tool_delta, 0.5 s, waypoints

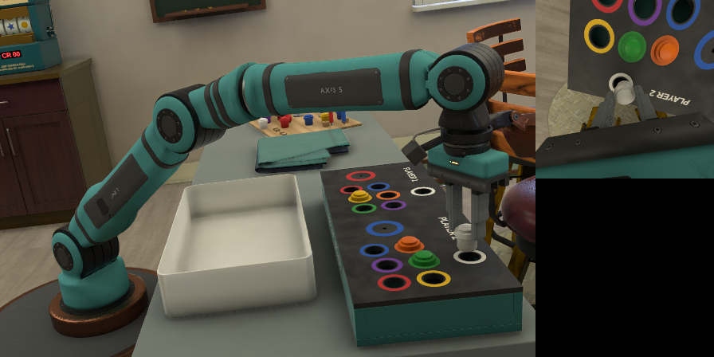R 253 379 796, 0 100 1, -49 -1 87, 33. Base. Camera 1238, -4 32 95, 99 12 0

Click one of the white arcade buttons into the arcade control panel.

R502493503501500500467 B500500500
